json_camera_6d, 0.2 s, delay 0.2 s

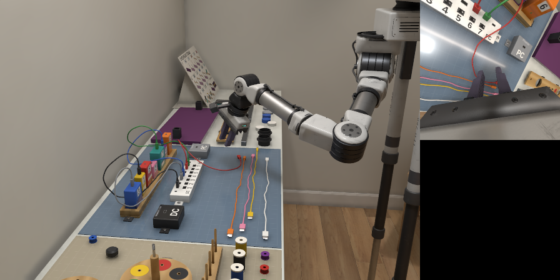R 53 -1 1476, -27 75 60, -49 -64 59, 25. Base. Camera 1381, -2 -94 -34
{"arm": {"position": [0.053, -0.001, 1.476], "rotation": [-0.830, 0.134, -0.542, -0.488, -0.644, 0.589], "gripper": 0.025}, "base": [0.000, 0.000, 0.000]}

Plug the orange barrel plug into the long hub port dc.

{"arm": {"position": [0.092, -0.010, 1.514], "rotation": [-0.663, 0.499, -0.559, -0.739, -0.556, 0.380], "gripper": 0.030}, "base": [0.000, 0.000, 0.000]}
